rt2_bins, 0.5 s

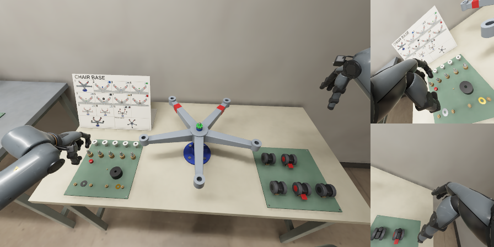R 499 -578 371, 0 -1 -100, 82 -57 0, 96, tips 17 -13 122, 29 106 123, 6 107 125, -18 107 121. L 546 302 183, -3 -1 -100, -100 9 2, 22, tips 17 -19 108, 26 -73 109, 6 -43 75, -13 -40 67. Base. Head -10 46. Camera 129 -14 711, 69 -12 -72, -18 -98 0

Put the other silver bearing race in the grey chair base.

0 128 129 128 128 128 128 0 128 128 128 128 128 128 128 128 128 128 128 128 112 176 54 130 124 129 194 128 128 128 128 128 128 128 128 128 128 128 128 128 128 128 128 128
